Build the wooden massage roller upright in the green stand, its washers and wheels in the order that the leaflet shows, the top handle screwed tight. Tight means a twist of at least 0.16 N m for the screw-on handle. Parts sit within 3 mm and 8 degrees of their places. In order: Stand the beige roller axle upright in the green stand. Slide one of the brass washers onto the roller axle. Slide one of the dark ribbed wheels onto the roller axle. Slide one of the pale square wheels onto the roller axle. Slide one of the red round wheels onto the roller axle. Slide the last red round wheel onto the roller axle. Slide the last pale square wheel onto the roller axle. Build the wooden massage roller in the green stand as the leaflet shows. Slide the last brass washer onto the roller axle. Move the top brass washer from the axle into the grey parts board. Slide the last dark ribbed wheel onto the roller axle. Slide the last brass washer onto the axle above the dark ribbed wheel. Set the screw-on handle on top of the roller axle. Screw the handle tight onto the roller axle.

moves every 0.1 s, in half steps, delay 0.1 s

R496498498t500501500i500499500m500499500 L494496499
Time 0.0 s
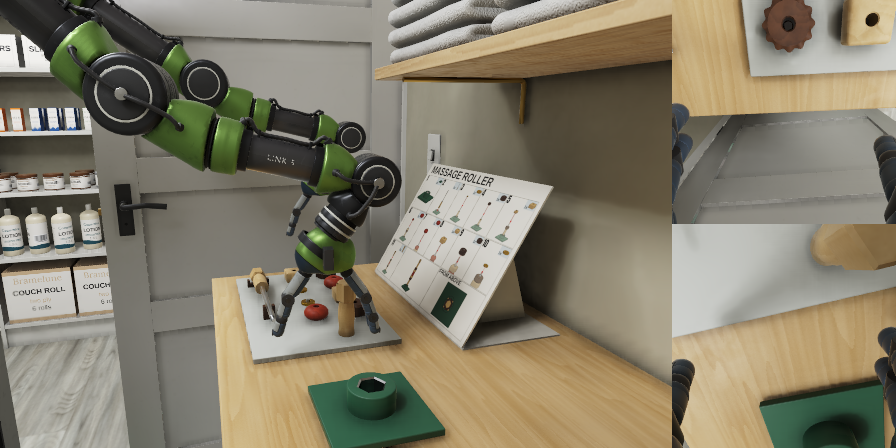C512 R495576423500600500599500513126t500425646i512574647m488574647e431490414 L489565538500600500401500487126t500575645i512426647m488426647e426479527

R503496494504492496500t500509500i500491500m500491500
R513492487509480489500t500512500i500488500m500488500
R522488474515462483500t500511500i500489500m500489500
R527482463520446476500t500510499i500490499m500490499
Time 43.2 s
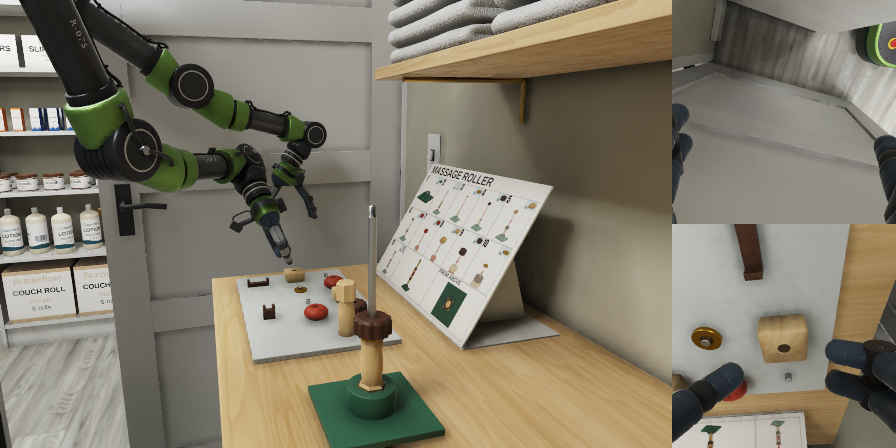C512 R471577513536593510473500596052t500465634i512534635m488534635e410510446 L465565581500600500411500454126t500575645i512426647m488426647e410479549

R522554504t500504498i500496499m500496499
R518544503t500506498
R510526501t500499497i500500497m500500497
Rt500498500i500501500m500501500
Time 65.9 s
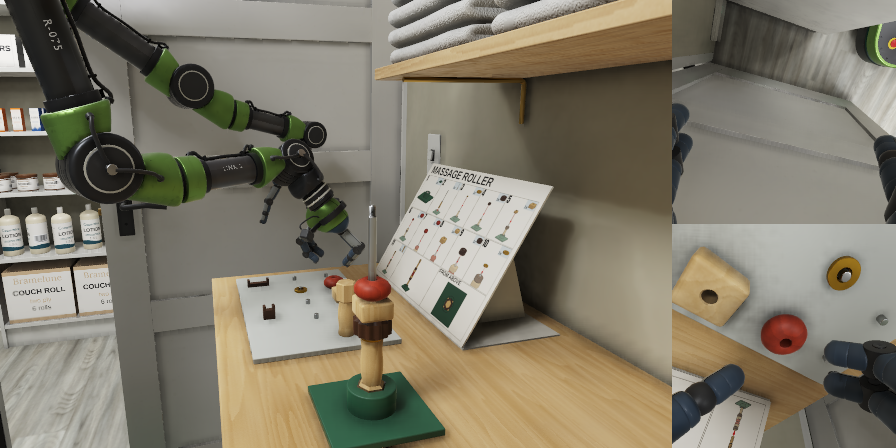C512 R497573496507593535411490544051t500465632i512534633m488533633e411514427 L466565581500600500411500454126t500575645i512426647m488426647e410479549

R501540513
R503558519
R502564521
R502556521
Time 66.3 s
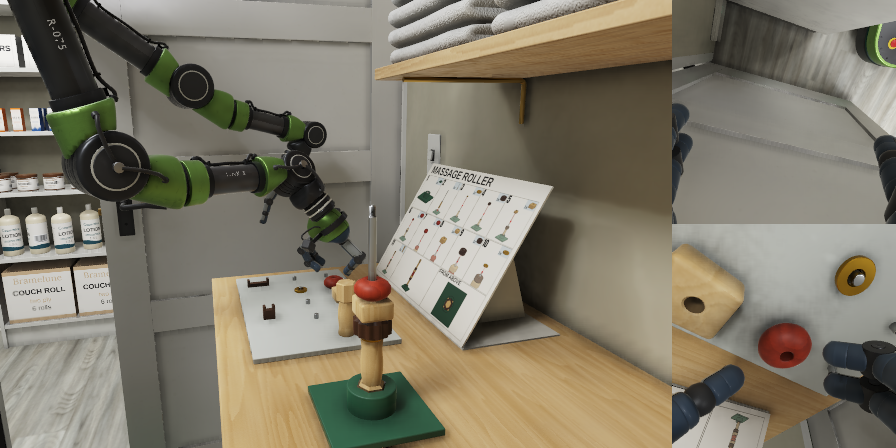C512 R497580498507593535411490544050t500466631i512533632m488533632e413514429 L465565581500600500411500454126t500575645i512426647m488426647e410479549

R500546516
R499526510
hold
R498502499
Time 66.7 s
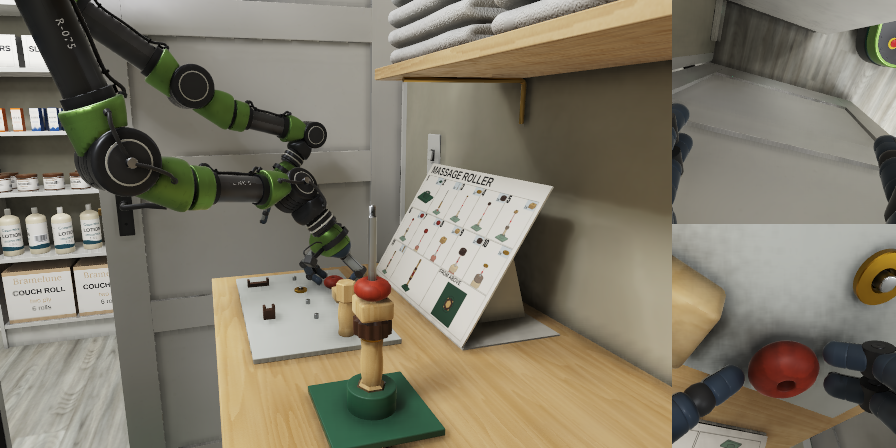C512 R498588501507593535411490544050t500466631i512533632m488533632e416513432 L466565581500600500411500454126t500575645i512426647m488426647e410479549

hold
hold
R499502498t500505499i500496499m500496499
Rm500495499
R498502499t500505499i500496499
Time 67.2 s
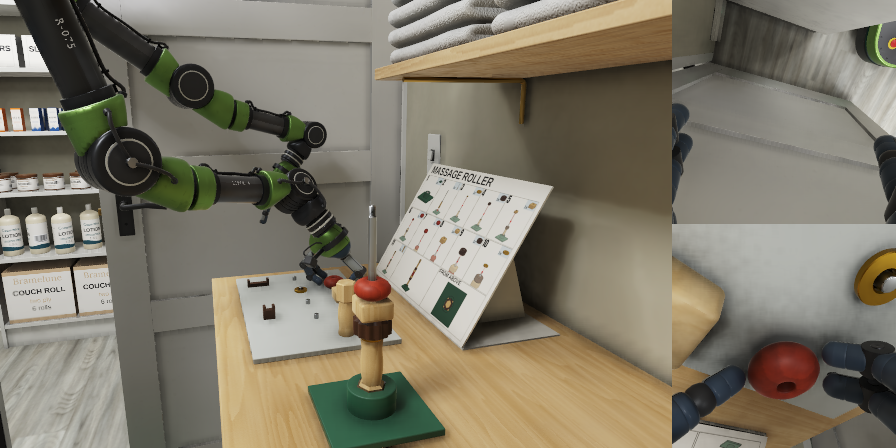C512 R498588501508593535411491544046t500468630i512531632m488531632e416513432 L465565581500600500411500454126t500575645i512426647m488426647e410479549

Rt500506499i500496499m500496499
R498500499i500494499m500494499
Rt500500499i500498500
Rt500501499i500499499m500499499
R499498498t500504498i500497498m500499499
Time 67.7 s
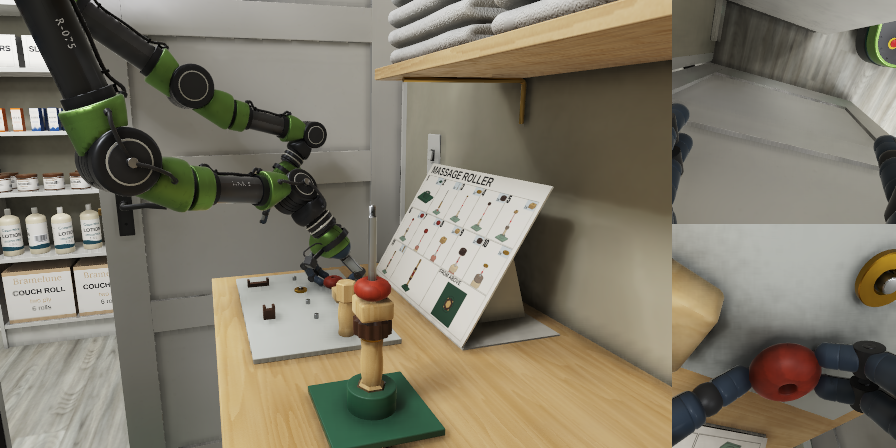C512 R498588501507593535411490544038t500471629i512527631m488526631e416513432 L466565581500600500411500454126t500575645i512426647m488426647e410479549

R499484498t500506498m500499499
R499466498t500504499i500498499
R499442498
R499422489i500497499
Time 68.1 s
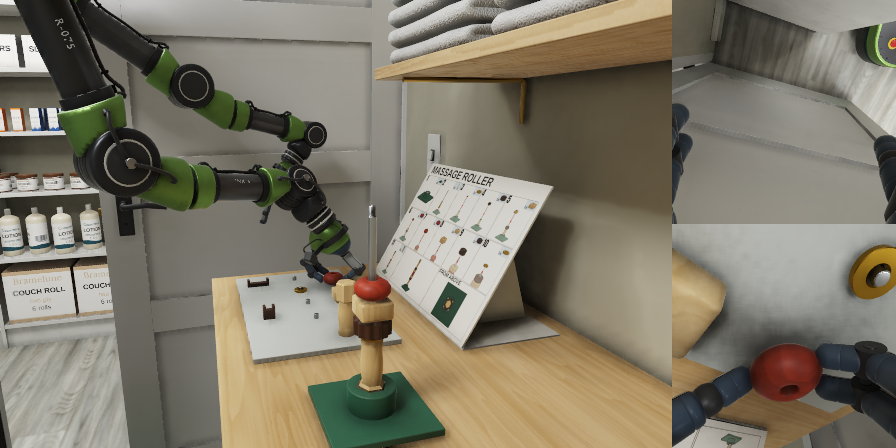C512 R498585501507593535411490544038t500472629i512528630m488527630e415513432 L466565581500600500411500454126t500575645i512426647m488426647e410479549

R505404460500504500500
R508396425500506500500t500504499m500498499
R510398395500510500500i500496499m500497499
R513402377500510500500t500505499
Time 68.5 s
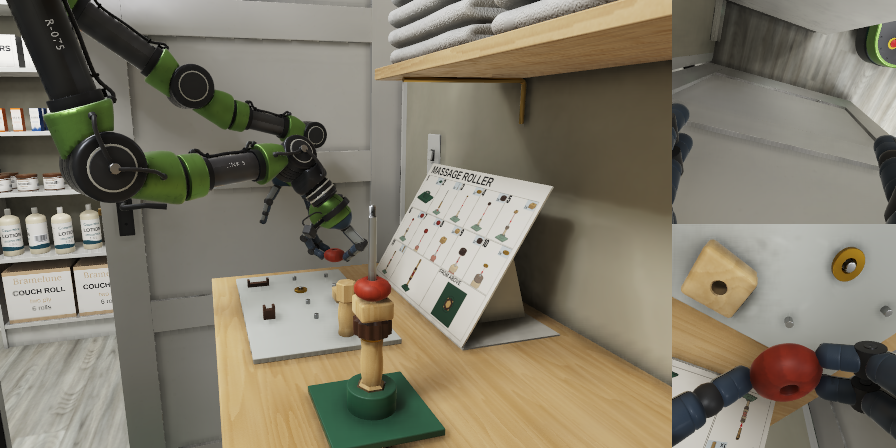C512 R499569494509593535412491546037t500473629i512528630m488527630e412514428 L465565581500600500411500454126t500575645i512426647m488426647e410479549

R513408369500512500500
R515410367500512500500
R513410369498512501500i500495499
R513410369498512501500
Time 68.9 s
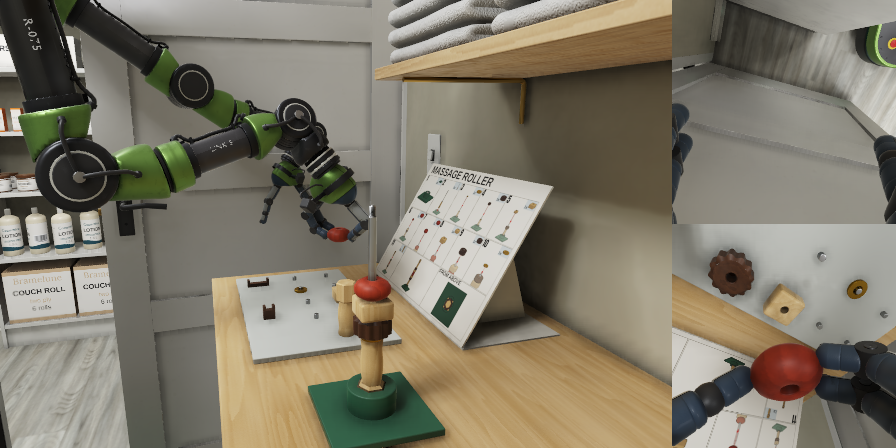C512 R501553471511593535415490552037t500473629i512528631m488527630e406516420 L465565581500600500411500454126t500575645i512426647m488426647e410479549

R515410369498512499500
R515410367500512500500
R513410367500512500500
R513410367500512500500
